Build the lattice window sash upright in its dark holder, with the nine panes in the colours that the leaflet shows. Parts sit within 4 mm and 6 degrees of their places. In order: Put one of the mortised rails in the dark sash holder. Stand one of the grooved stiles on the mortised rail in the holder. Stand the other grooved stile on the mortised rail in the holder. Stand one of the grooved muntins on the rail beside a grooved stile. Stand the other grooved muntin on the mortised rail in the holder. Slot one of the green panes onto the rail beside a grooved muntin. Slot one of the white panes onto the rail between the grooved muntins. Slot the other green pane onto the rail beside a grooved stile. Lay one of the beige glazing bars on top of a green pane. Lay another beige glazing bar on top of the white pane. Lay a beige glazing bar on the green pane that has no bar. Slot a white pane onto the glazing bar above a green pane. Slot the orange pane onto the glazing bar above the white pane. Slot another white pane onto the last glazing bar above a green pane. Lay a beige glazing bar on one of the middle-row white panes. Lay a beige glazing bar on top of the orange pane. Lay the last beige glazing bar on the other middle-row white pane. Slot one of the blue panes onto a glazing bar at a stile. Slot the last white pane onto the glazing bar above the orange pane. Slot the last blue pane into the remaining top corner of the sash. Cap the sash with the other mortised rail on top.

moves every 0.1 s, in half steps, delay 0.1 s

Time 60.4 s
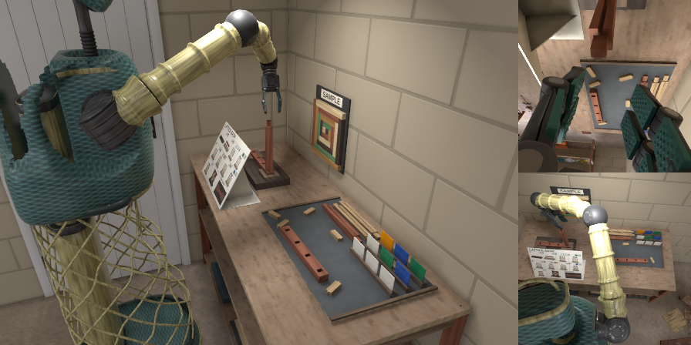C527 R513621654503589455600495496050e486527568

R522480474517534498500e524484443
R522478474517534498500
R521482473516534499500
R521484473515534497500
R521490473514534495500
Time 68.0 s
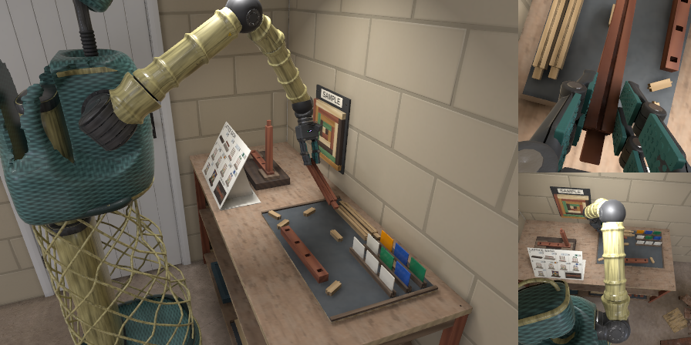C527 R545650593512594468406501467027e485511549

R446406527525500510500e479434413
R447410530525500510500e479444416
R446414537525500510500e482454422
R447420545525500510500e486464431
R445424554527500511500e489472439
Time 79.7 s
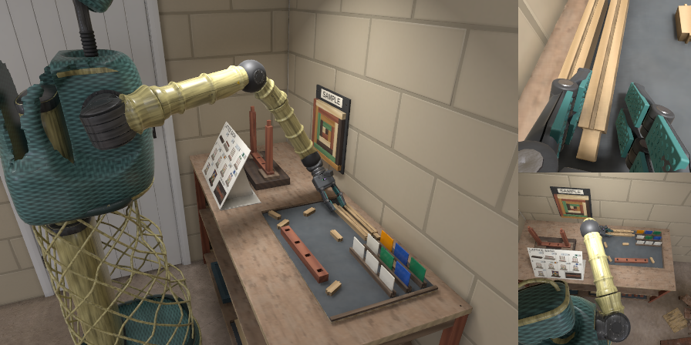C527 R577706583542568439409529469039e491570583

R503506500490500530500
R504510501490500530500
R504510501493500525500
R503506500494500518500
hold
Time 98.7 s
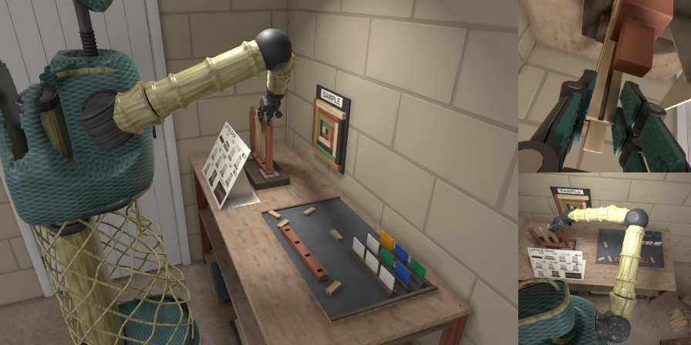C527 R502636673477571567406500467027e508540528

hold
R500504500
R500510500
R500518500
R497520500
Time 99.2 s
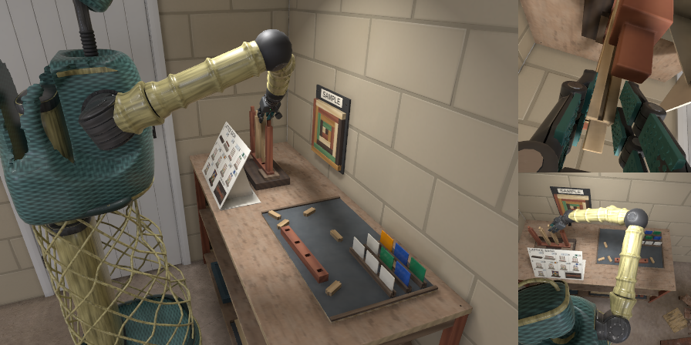C527 R502637673477571567406500467027e508541528

R497516500
R500510500
hold
hold
hold
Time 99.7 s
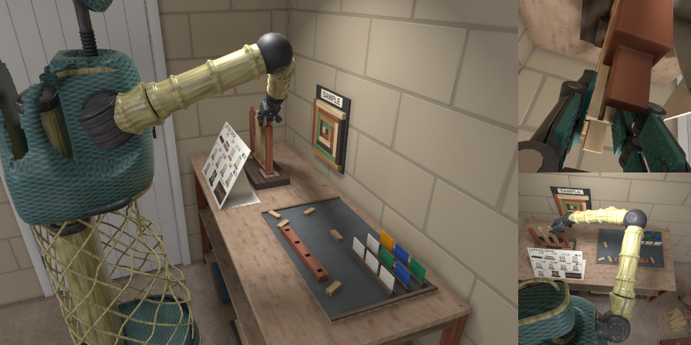C527 R502641673477571567406500467027e508542529

R500506500
R500514500
R502522501
R502522501
R502516501
R500508500500502500500
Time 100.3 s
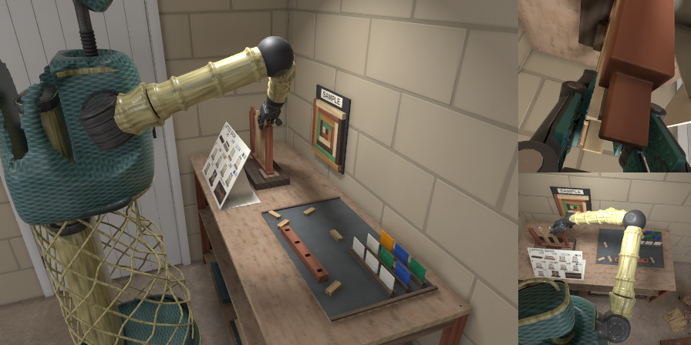C527 R502646673477571567406500467027e509546530

R500504500
hold
hold
R500502500500500500515
hold
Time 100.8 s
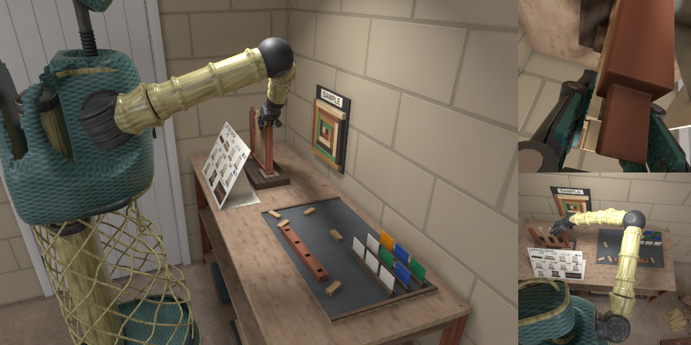C527 R502646673477571567405500468027e509546530

hold
hold
hold
hold
R500478500
R500452500
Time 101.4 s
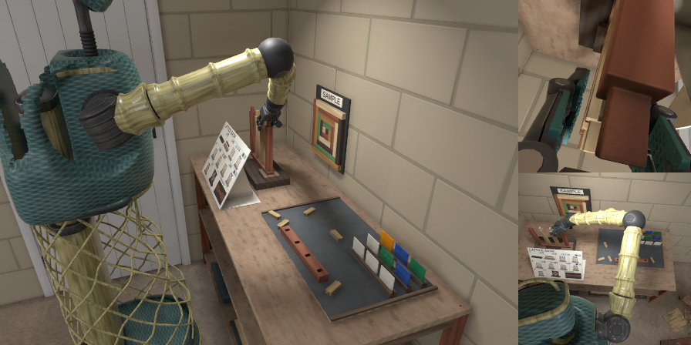C527 R502646673477571567405500468042e509545530

R502426494e490460477
R507416485498500499500e488454470
R518424463496498499500
R530442445493498499500
R541458428490500497500
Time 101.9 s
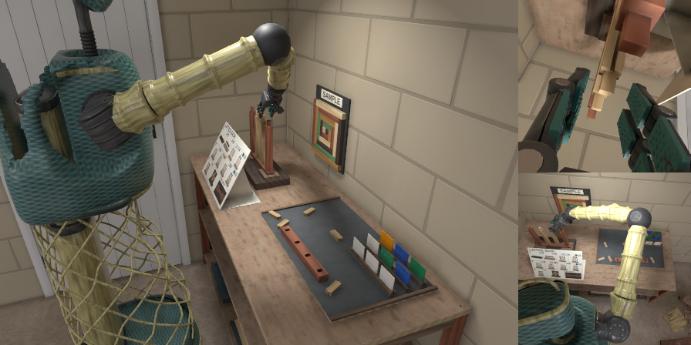C527 R506627667477572565405500467042e506532520

R548468416488500496500e490466434
R549474411490500497500e492478428
R550478407490500497500e490478431
R552478406488500496500e487476435
R550478410488498496500e487480439
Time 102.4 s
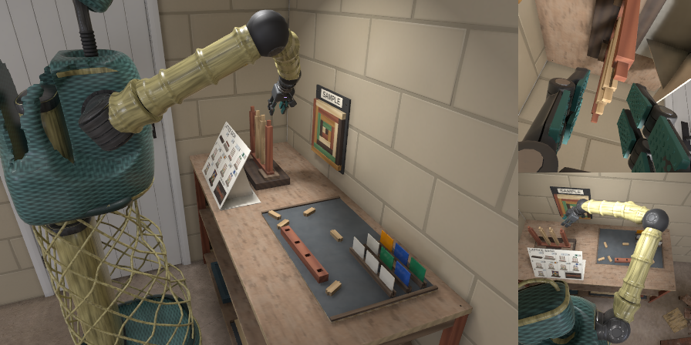C527 R519618643480579558405500468042e503524501

R550484410487498497500e487484442
R551492408487500497500e487488445
R553500409488500496500e489492449
R550508410488500496500e491498453
R550516410488500496500e493502454
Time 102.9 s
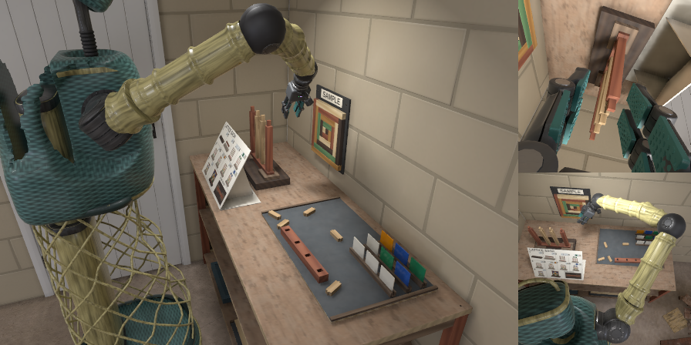C527 R533615618483585550405500468042e500522485

R549524411488500496500e495506458
R550532412487500497500e497508465
R550538412487500497500e499512466
R549542411488500496500e499514466
R549542411488500496500e497514468
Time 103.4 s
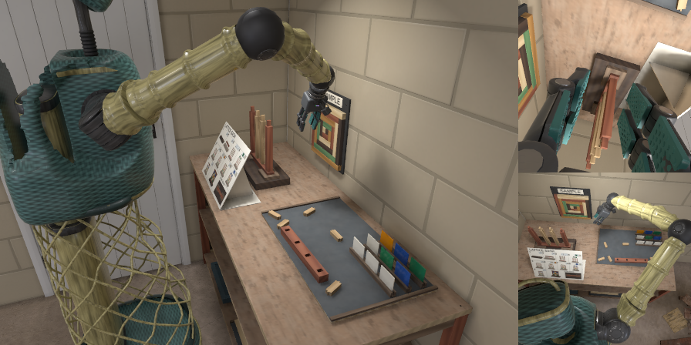C527 R547623594486590541405500468042e499525473

R549540411488500496500e499514472
R549540411488500496500e498514473
R549540414488500496500e500516474
R549542414488500496500e500516477
R546542414488500496500e502516481
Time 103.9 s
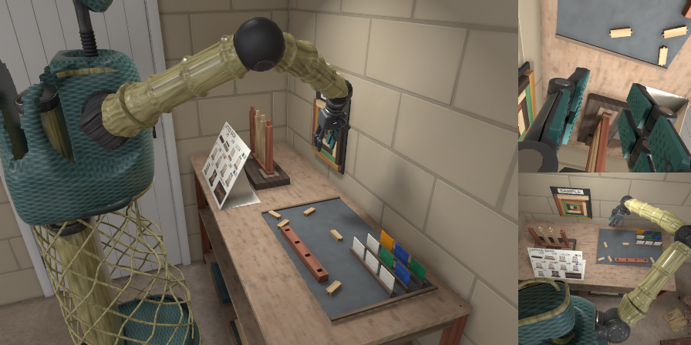C527 R561634569489594532405500468042e499529465

R547544413488500496484e502520481
R546544414488500496500e503520482
R547546417488500496500e505522486
R545548419488500496500e507526488
R545552419488500496500e507528488
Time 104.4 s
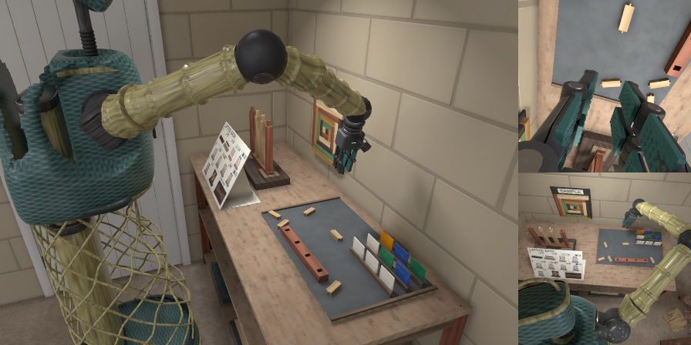C527 R574647545492597522405500467026e500536460

R545552419489500494500e509528492
R544554420489500494500e509528495
R544556420488500496500e511534496
R543556422490500497500
R543556422491500495500
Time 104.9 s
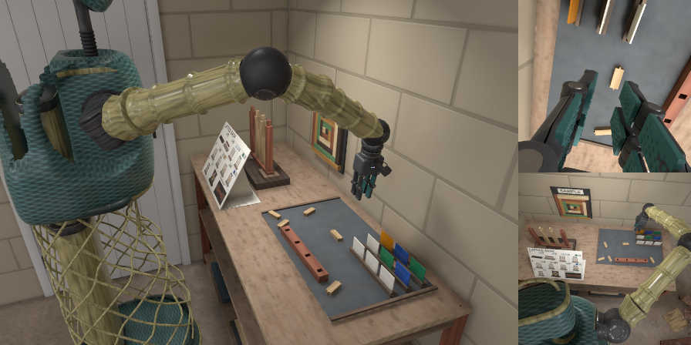C527 R587662522495599512406499467026e503546458

R543556422489502494500
R543556422489502494500e514542501
R542556426491500495500e514546501
R536558434491500495500e514544505
R528558448492500497500e514542511
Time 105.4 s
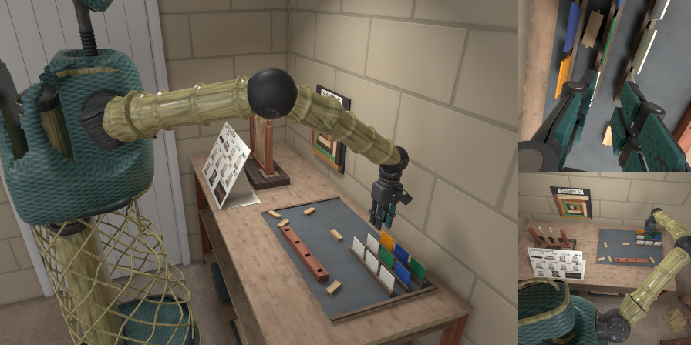C527 R599678501498600504405500468026e506557458

R517548468494500498500e509536507
R511532486e507524508
R504516495e504510505
Re500500503
hold
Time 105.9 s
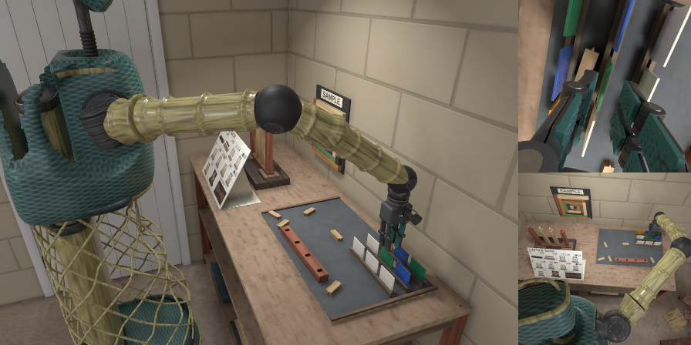C527 R603688494499600500405500468026e508563460

hold
hold
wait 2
R498498503
hold
hold
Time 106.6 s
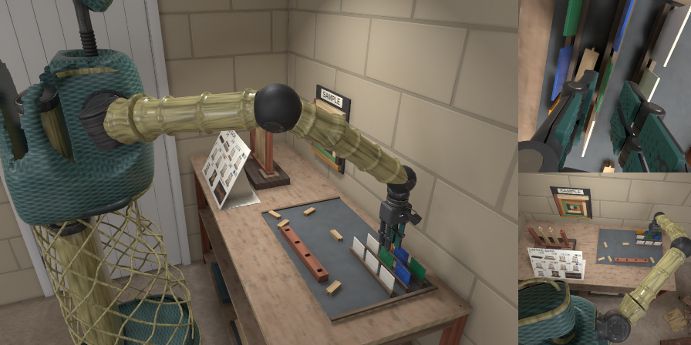C527 R603687494500600500405500468026e508563460

hold
R499512502
R499526502
R499538504
R499542504e507528508
R499534502e503524502
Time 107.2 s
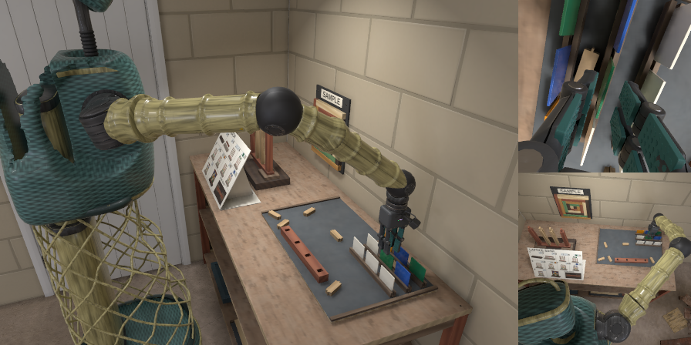C527 R603694495499600500405500468026e510568462

R498520499e502514501
R499506502e500506500
hold
hold
R499500502500498500474
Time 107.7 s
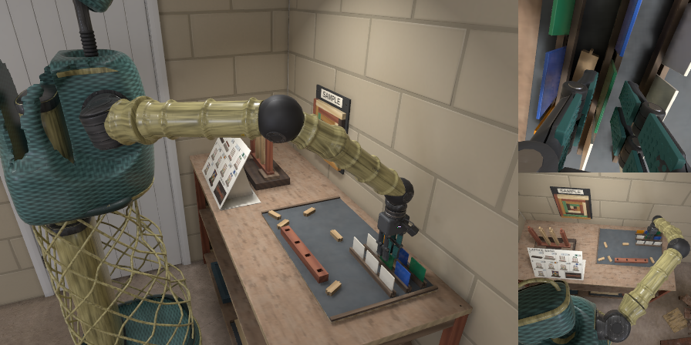C527 R603698494500600500405500468026e510570462

hold
hold
hold
hold
hold
hold
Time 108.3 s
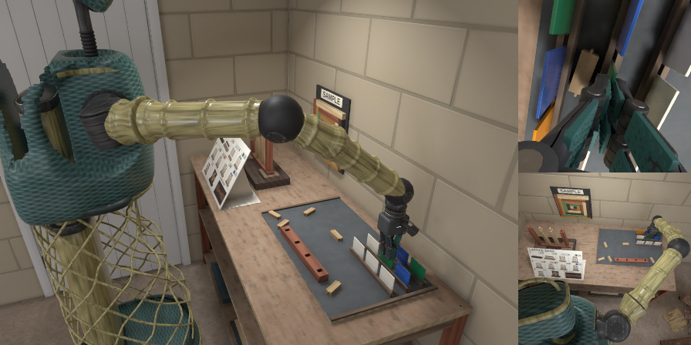C527 R603698494500600500406500467003e510570462

hold
R499486502
R499470502
R499444502
R498426503
R491416515e484446485
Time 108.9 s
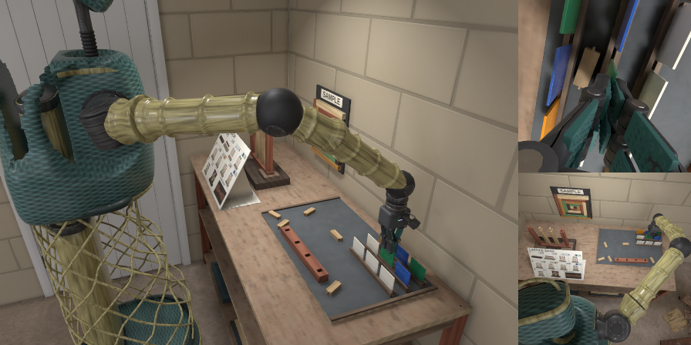C527 R603688495500600500406500467003e508563461

R483418532e485446491
R472432552e486442505
R462446572e491446515
R457454585e493450522
R454458591e495454529
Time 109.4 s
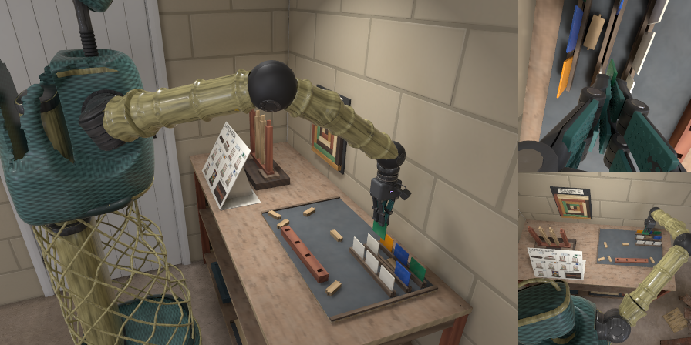C527 R594670510500600500406500467003e505547462

R453460590e495454532
R453460590e496456535
R452460592e495458536
R452460592e495460539
R453460590e497462540
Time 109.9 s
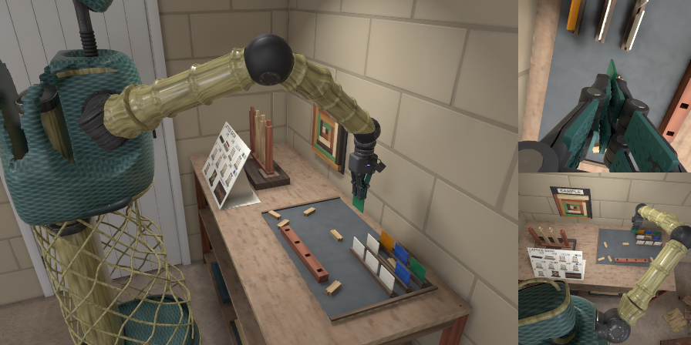C527 R581659535500600500406500467003e503535472

R453460590e494462544
R453464590e494464546
R453462590e493466548
R452462592e494468551
R452464592e492470552
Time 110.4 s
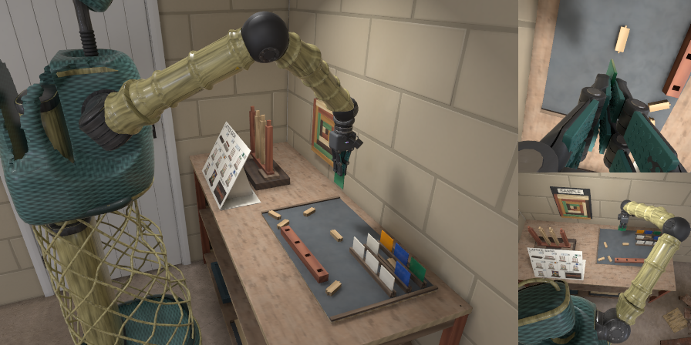C527 R568649560500600500406500467003e501524485

R453464590e491470554
R452466592e491474554
R452466592e491476557
R453466590e490476558
R453466593e487478559
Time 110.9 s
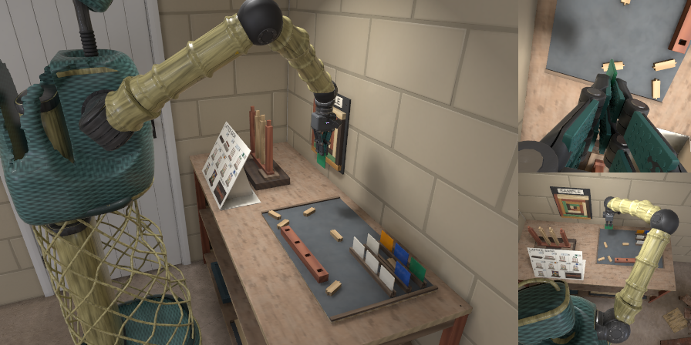C527 R555639585500600500406500467003e498516501

R452466592e486480560
R452466592e486482560
R453468590e486482560
R452468592e485484562
R452466592e482486562
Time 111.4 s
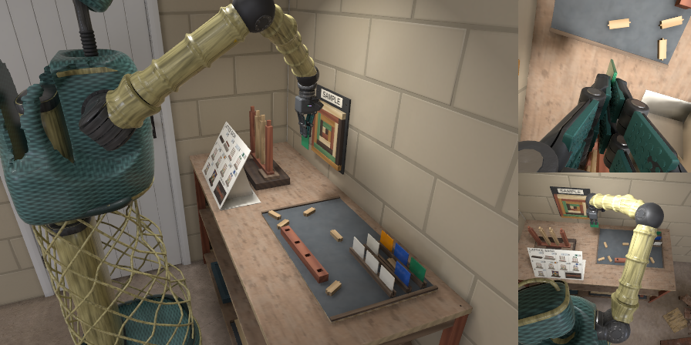C527 R541630611500600500406500467003e494511519

R452466592e479488562
R453466590e479490562
R452466592e479492562
R452468592e478494564
R452468592e477496566
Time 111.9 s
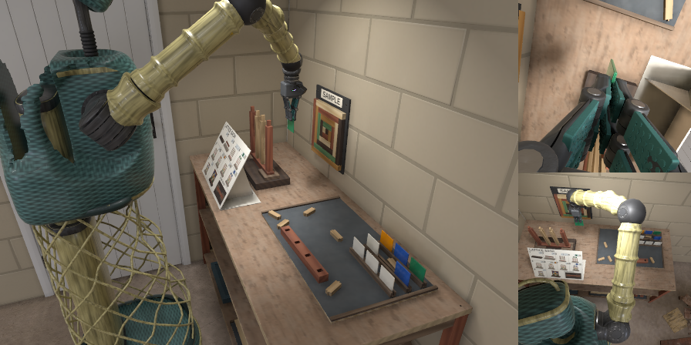C527 R528621636500600500406500467003e488508537

R452468592e475498564
R453472590e474500566
R452474592e473504568
R452478592e473510568
R450480593e472514569
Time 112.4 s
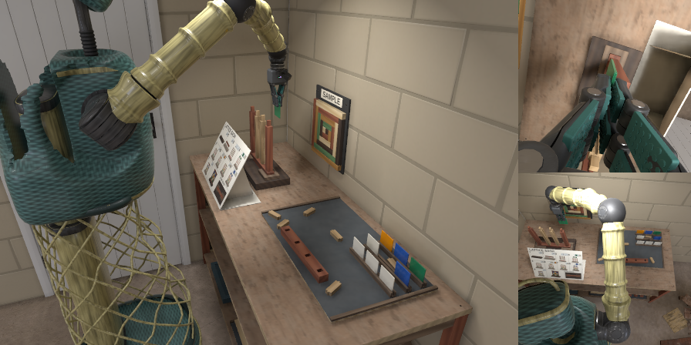C527 R514613662500600500406500467003e480509556

R452484592e470516571
R450490593e469520572
R450496593e467526575
R451498596e466532577
R452498594e465536574
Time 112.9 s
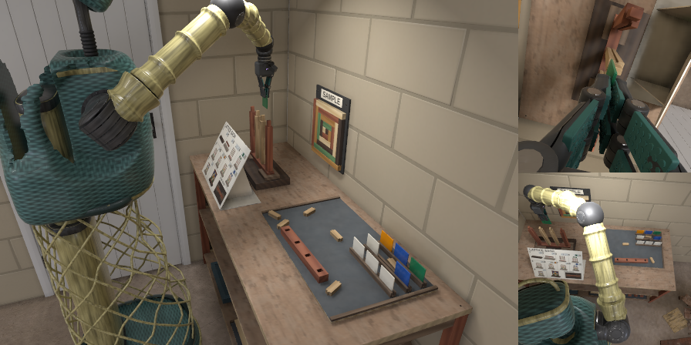C527 R501611688500600500406500467003e471516577

R453502590e468542571
R461512573e487550553
R470520555e506556535
R484524533e514546518
R493522515e512530507
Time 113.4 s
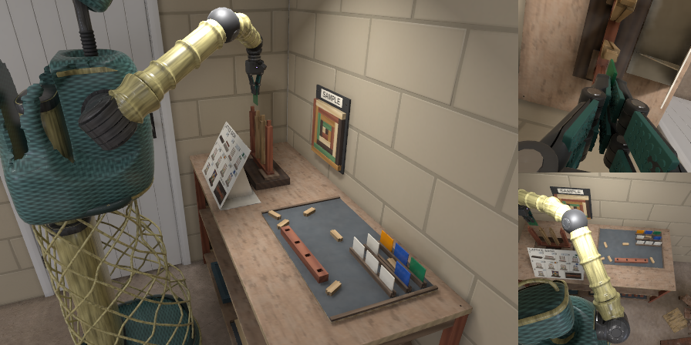C527 R491615706500600500406500467003e468530591

R496512505
R497502500
hold
hold
hold
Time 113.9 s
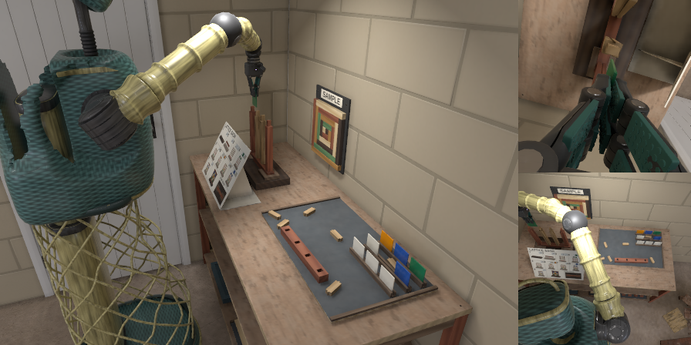C527 R491616707500600500406500467003e469531591

hold
R498500499
R500500497
hold
hold
hold
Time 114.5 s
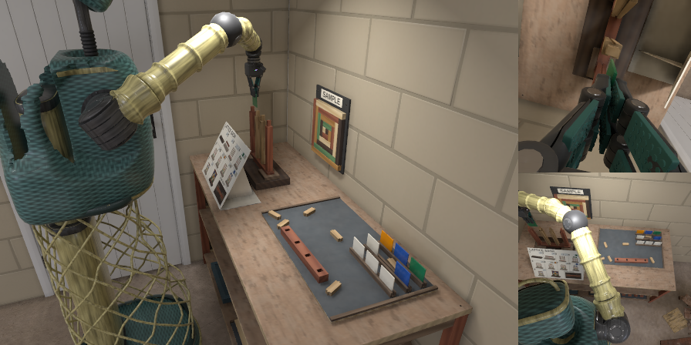C527 R491616706500600500406500467003e469531591

R500506500
R500512500
R500520500
R500526500
R500530500
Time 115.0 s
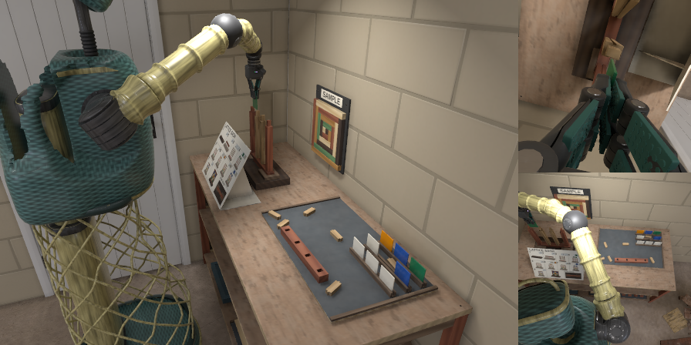C527 R491620706500600500406500467003e470533592

R500530500
R500532500e509518502
R500534500
R501544498
R500552500
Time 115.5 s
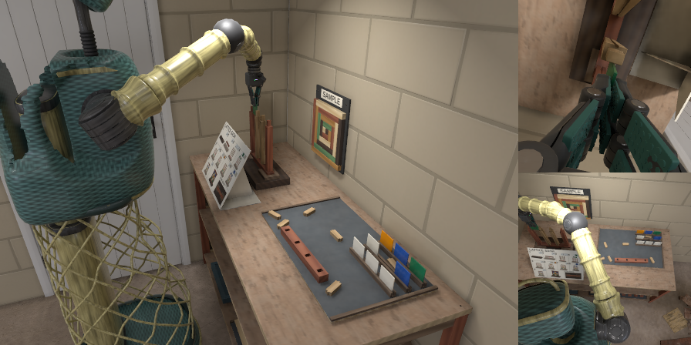C527 R491632706500600500406500467003e471538593

R500556500
R500560500e509532507
R500560500e511534506
R500560500e516542502
R498560499e521548499
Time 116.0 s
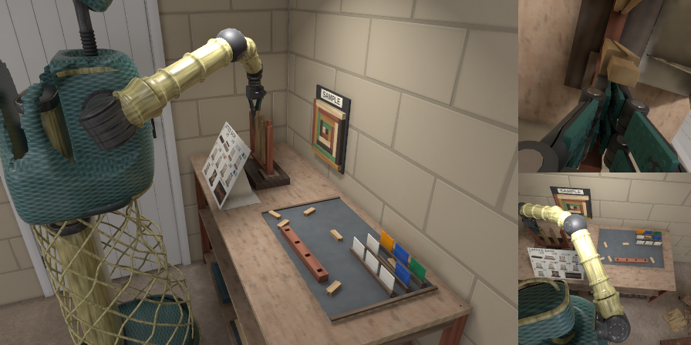C527 R491647706500600500406500467003e474547595

R498558499e516544502
R500546500
R500532500
R500514500
hold
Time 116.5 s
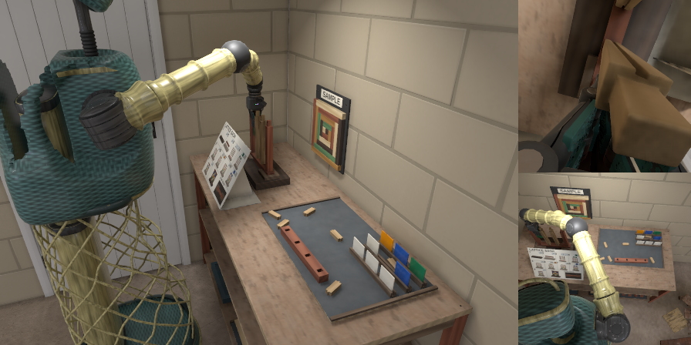C527 R491659706500600500406500467003e476555596

R500498500500502500500
hold
hold
R498500499500500500520
hold
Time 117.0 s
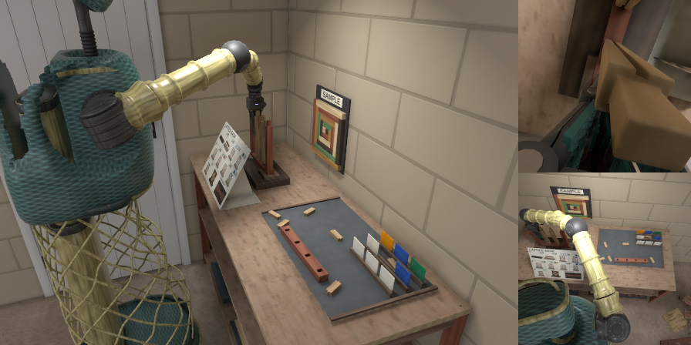C527 R491659706500600500405500468004e476555596

hold
hold
hold
hold
R500476500
R500448500
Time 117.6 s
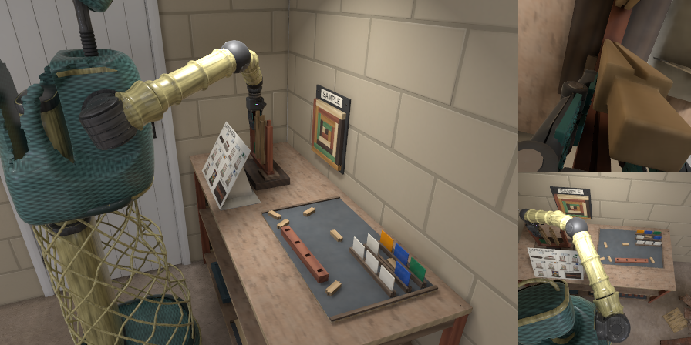C527 R491658706500600500405500468026e475553596

R498418499e499458484
R500400497e499452482
R506402489e498446476
R509414479e502448471
R516432459e514448455
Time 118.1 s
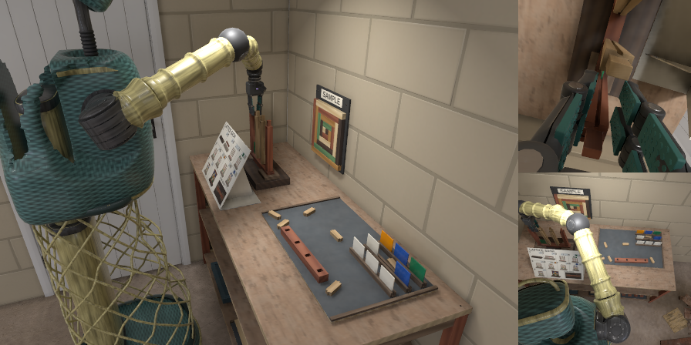C527 R492634705500600500405500468026e475539590

R529452436e527450440
R539472417e536454424
R544486405e541460418
R546494402e540464412
R546498402e536470414
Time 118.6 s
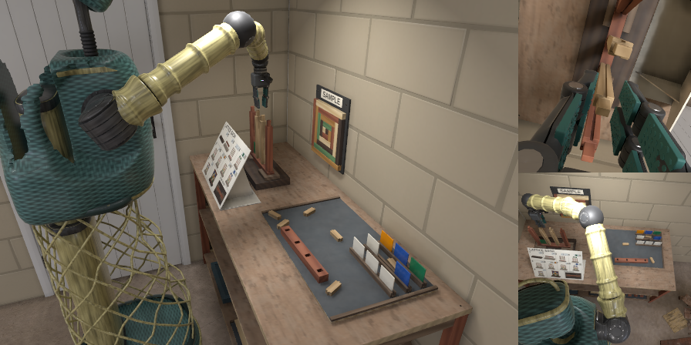C527 R501625684500600501405500468026e485527569

R543502402e535476416
R544506400e532480416
R546512402e530486419
R545518403e529492421
R544522405e525494423
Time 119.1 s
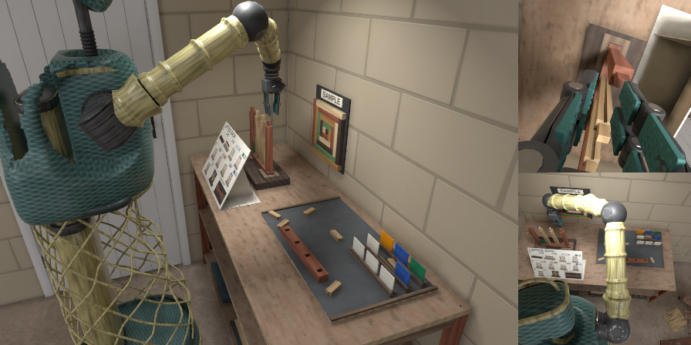C527 R514627657500600501405500468026e494521546

R544526405e523498424
R544528405e523502424
R544530405e520504425
R542530406e519506426
R544530405e518508425
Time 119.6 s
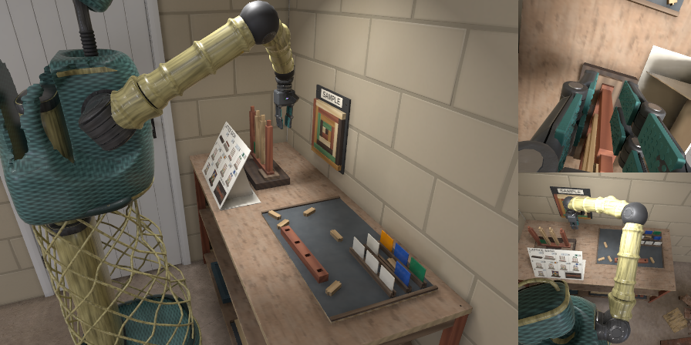C527 R526634630500600501405500468026e500522524

R544530405e515510425
R542530406e511512427
R542530406e510512429
R542530406e510514429
R542530403e508516428
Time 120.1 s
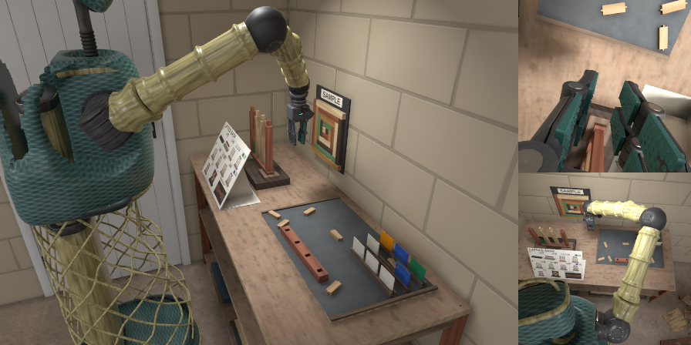C527 R538643604500600501405500468026e504525503

R544530405e505518428
R544530405e503520431
R542532406e502522433
R541532408e500522434
R541534408e499524439
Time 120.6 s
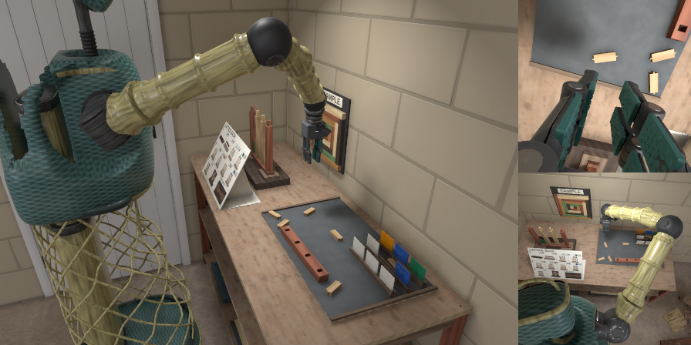C527 R551652577499600501405500468026e505532484

R542536406e498526440
R542538406e498530440
R541538408e497530442
R541538411e496530446
R541540411e495532451
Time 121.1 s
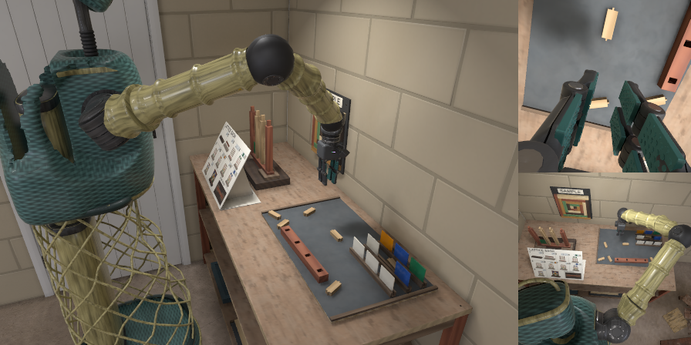C527 R563662551499600501405500468026e504540467

R541542408e496534454
R540542409e494534452
R541540408e496536456
R540542409e495536461
R539542414e497538468
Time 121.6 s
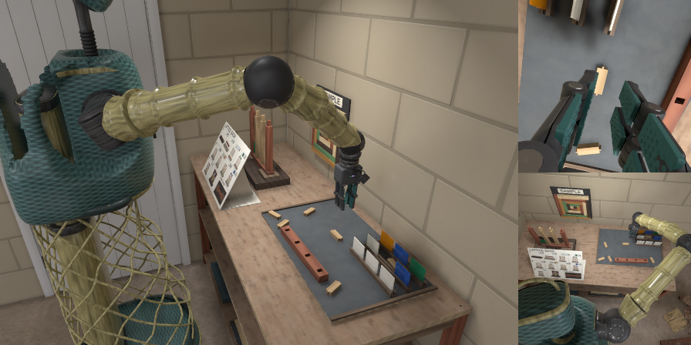C527 R574674526499600500405499468026e503550455

R535544426e496536472
R528548438e502536484
R518542461e503528492
R509530482e504520498
R502514494
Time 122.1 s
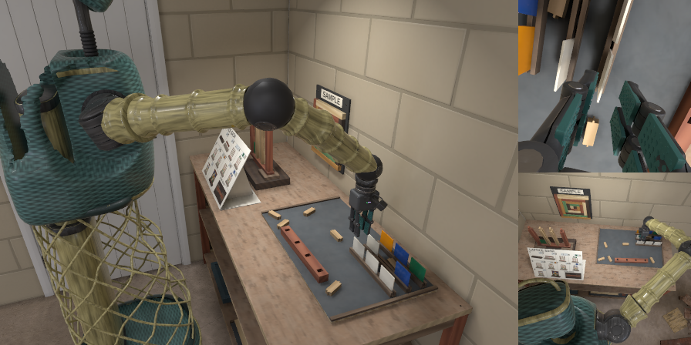C527 R582686509499600501405499468026e504560451

hold
R499498502
hold
hold
hold
hold
